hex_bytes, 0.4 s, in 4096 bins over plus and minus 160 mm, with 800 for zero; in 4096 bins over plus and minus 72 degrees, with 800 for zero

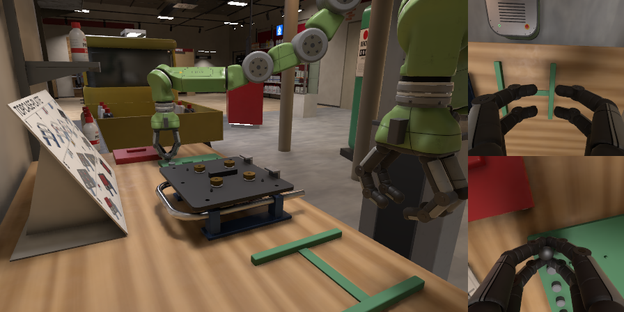R -230 277 979, 0 100 0, 96 0 26, 0, tips 18 -6 147, 18 6 147, -18 6 147, -18 -6 147. L 239 189 377, 0 100 0, 47 0 -88, 24, tips 18 20 131, 18 -20 131, -18 -20 131, -18 20 130. Base. Camera 302, 0 28 96, 100 0 0

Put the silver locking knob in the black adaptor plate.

77B80B7097FF7FF799FF880381B7ED8007EE7EA8007E07E080082F7E17FE7FB7FF800800800CEB800800800800800800800800800800800800800800800
